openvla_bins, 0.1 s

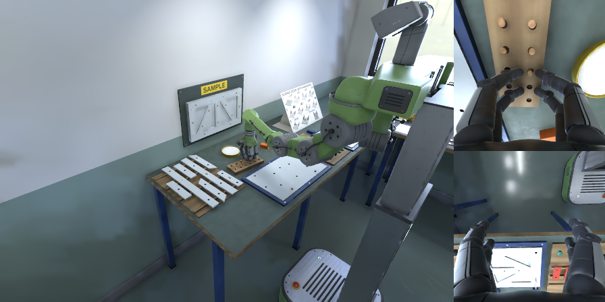R 914 -87 1472, 0 86 51, -73 35 -59, 126, tips 18 -74 147, 18 74 147, -18 74 147, -18 -74 147. L 125 37 1447, 0 86 51, -60 -41 69, 18, tips 18 16 147, 18 -17 146, -18 -16 146, -18 16 146. Base. Camera 809, 0 -86 -51

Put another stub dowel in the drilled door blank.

128 128 128 128 128 128 255 128 128 128 128 128 128 128 128 128 128 128 128 128 128 128 128 128 128 19 128 127 128 128 128 128 128 128 128 128 127 128 128 128 128
